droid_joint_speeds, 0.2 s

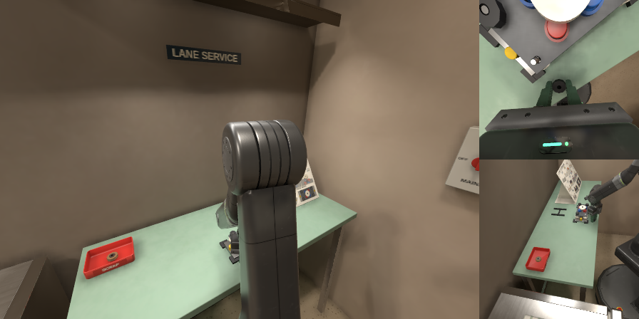R joints -33 24 108 0 47 19, 403 144 14, 1 0 -100, 25 -97 0, 26. Torso joints 344. Base. Camera -80 28 606, 90 27 -35, 29 -96 0

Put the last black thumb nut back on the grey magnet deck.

[0.00, -0.19, -0.10, 0.01, 0.29, -0.83, 1.00, 0.000, 0.000, 0.000, 0.00]
